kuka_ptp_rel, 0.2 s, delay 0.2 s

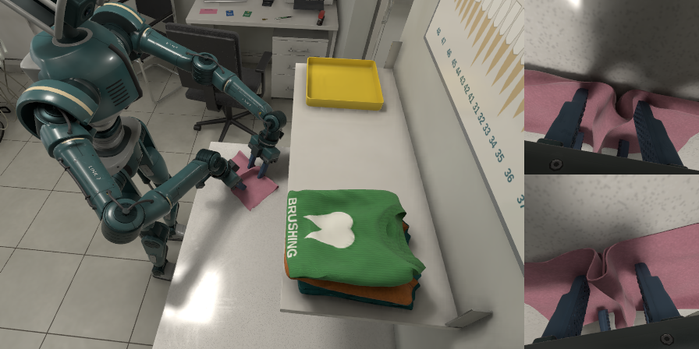R joints 64 47 -91 109 -125 53 27, 464 -119 927, 33 31 -89, -69 73 0, 47. L joints 75 -12 -98 22 -68 80 -107, 521 -62 927, -30 -27 -92, 68 -73 -1, 47. Torso joints 507. Base. Camera 597 -778 1813, -5 62 -78, 100 7 0

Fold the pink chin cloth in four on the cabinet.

R: PTP_REL {A1 -0.01, A2 0.05, A3 0.00, A4 0.02, A5 0.01, A6 -0.04, A7 -0.03}
R: GRIP(47.0)
L: PTP_REL {A1 0.00, A2 -0.07, A3 0.00, A4 -0.09, A5 -0.01, A6 0.02, A7 -0.01}
L: GRIP(44.4)
